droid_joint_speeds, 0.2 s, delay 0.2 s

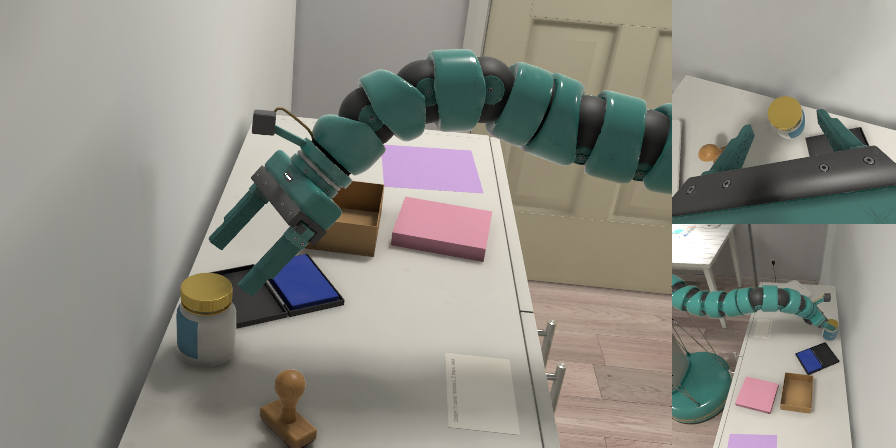R joints -43 17 29 11 55 -22 150, 860 -37 119, 60 37 -71, 52 -85 0, 88. Torso joints 702. Camera 701 768 644, 6 -86 -50, -99 -10 7

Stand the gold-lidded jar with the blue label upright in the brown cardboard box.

[0.14, 0.11, -0.18, -0.13, -0.23, 0.10, -0.28, 0.20, 0.000]
